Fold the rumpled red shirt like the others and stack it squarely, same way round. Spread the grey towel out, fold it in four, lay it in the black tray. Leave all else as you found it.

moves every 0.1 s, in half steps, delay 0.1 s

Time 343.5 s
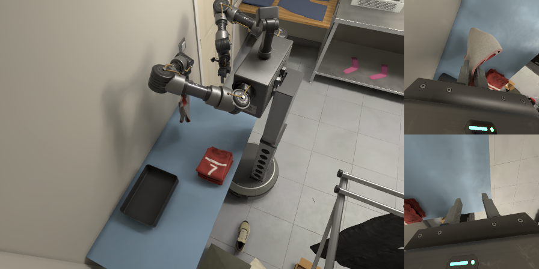C559 R513819554500600500537500593046e511724608 L448795500490599504599510489013e437699446

L479506461500484500500
L478506459499484502500
L477508455501482503500
L478508453501482503500e499508447
L476508452502480501500e502508448
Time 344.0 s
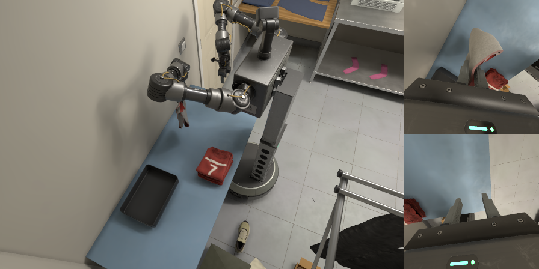C559 R513819554500600500537500593046e511724608 L443797490489599503599511502013e436702435

L474508451502480501500e504510444
L473510449502480501500e505514441
L471510446501480503500
L470510444501478503500
L471510442503476503500
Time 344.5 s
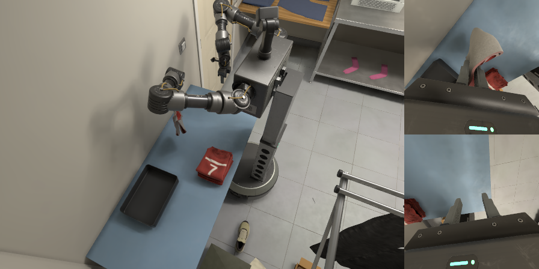C559 R513819554500600500537500593046e511724608 L436800477488599503598512519012e437706420

L471510440503476503500
L472510438501476503500
L470510439501476503500
L468512437501476504500e519518441
L466512436501476504500e521520444
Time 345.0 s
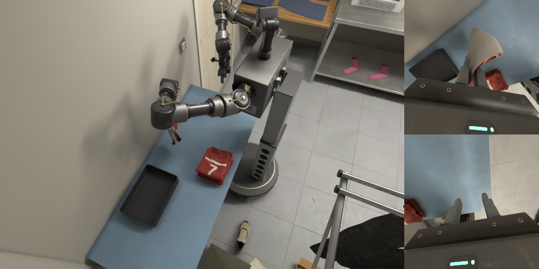C559 R513819554500600500537500593046e511724608 L429803462485599502592513538012e440712404

L469510435501476504500e523522444
L469512435500476506500e524522447
L468512432500476506500
L468512432502474507500
L468510432502474507500
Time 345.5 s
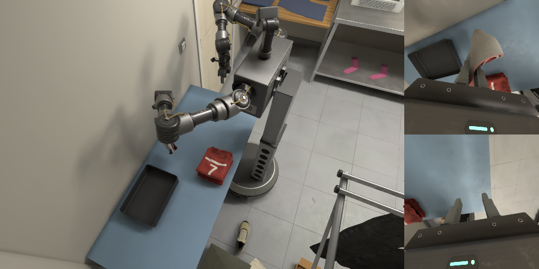C559 R513819554501600500537500593046e511724608 L420806445481598500581516556012e446718390

L468512430501474504500
L468512430501474504500
L466514432500474506500
L468512432500476506500
L468512430500476506500
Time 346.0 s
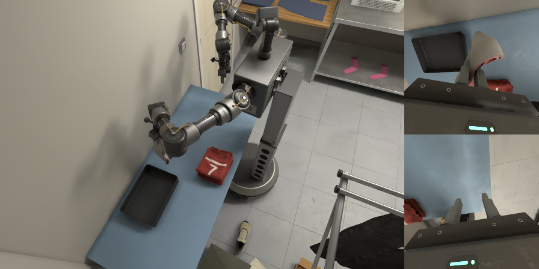C559 R513819554500600500537500593046e511724608 L412809428477597497566518573012e453726379

L468512432500476506500
L468514432498478506500
L468514432497482503500
L468512432495486503500
L470512433491490501500
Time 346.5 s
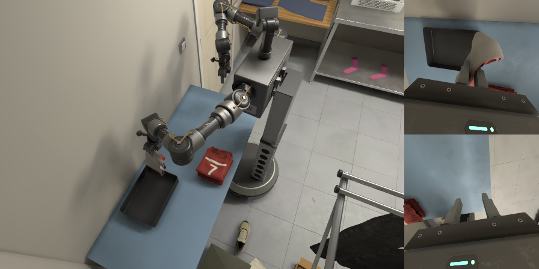C559 R513819553500600500537500593046e511724608 L403813410474596491551521583012e459732372

L471512434491492503500
L471512434491492503500
L471510436491492503500
L472512438491492501500
L473512441491492501500
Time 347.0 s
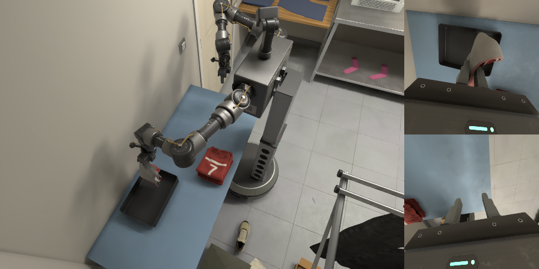C559 R513819554500600500537500593046e511724608 L396816393474595483545527585012e460734371

L473512441491492501500e495510503
L473512441491492503500
L475512441491492501500
L475512448491494501500
L476512450491494501500
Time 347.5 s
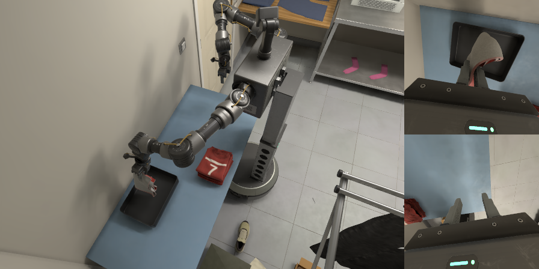C559 R513819554500600500537500593046e511724608 L389820378475594475539533586012e458736372

L478512453491494503500
L480512453489496503500
L479512455487498500500e487510515
L481514456487498500500e484516516
L483514461490498499500e484516516
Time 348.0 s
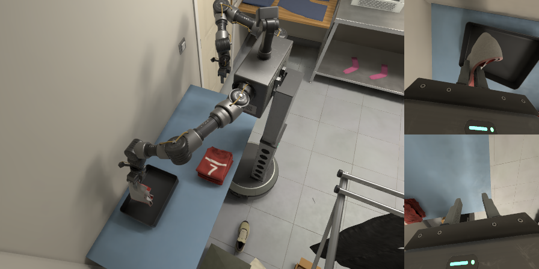C559 R513819554500600500537500593046e511724608 L383823366476591467537540584012e454737376

L483514463489498501500
L485512468491498501500
L487512470491498501500
L488510473492500499500
L489508475492500499500
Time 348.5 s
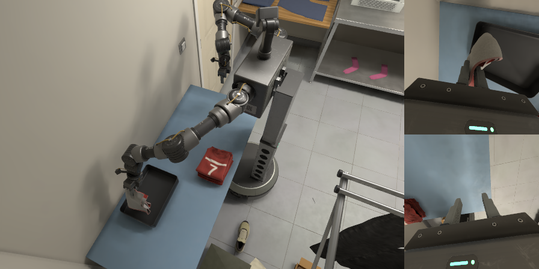C559 R513819554500600500537500593046e511724608 L379827357477589460535546581011e450740380

L490506480494498500500
L493506483494498500500
hold
L499500496
hold
